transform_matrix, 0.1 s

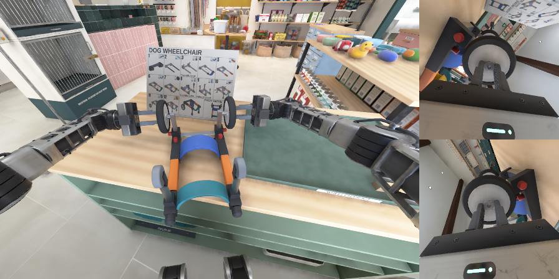R 563 -157 112, 1 100 0, -26 0 -97, 23. L 566 122 112, -1 -100 0, 50 0 87, 22. Base. Head -7 43. Camera 122 -10 405, 72 -9 -69, -12 -99 0
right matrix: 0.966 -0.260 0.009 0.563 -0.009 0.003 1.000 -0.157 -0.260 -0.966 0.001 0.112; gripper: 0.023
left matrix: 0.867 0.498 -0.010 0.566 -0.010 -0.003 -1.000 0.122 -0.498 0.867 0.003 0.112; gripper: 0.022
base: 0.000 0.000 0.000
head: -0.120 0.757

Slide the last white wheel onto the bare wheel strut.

right matrix: 0.966 -0.260 0.010 0.563 -0.009 0.005 1.000 -0.151 -0.260 -0.966 0.002 0.112; gripper: 0.000
left matrix: 0.867 0.498 -0.009 0.567 -0.010 -0.002 -1.000 0.117 -0.498 0.867 0.003 0.112; gripper: 0.000
